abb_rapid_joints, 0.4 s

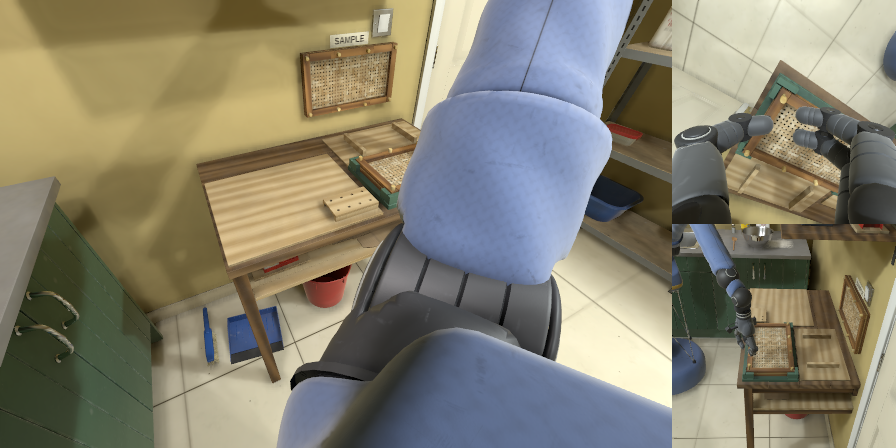R joints 1 132 -96 78 12 53 14, 52 -1125 169, 7 -1 -100, 14 99 0, 24, tips 0 -24 159, 15 23 160, -15 22 160. Torso joints 561. Base. Head -63 42. Camera 89 -85 583, 34 -66 -67, -89 -45 0
MoveAbsJ [1.1,132.1,-95.7,78.3,11.7,52.6,13.5], vmax, fine, tool0;
g_MoveTo 24.4;
Set_thumb [0.0,-24.4,159.1];
Set_index [15.2,22.8,160.0];
Set_middle [-15.2,22.2,159.7];
Set_torso [560.8];
Set_base [0.0,0.0,0.0];
Set_head [-62.9,41.8];

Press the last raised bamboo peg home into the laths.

MoveAbsJ [-2.5,132.1,-94.0,77.8,9.6,53.7,11.6], vmax, fine, tool0;
g_MoveTo 24.5;
Set_thumb [0.0,-24.3,159.1];
Set_index [15.2,22.4,160.4];
Set_middle [-15.2,22.5,159.4];
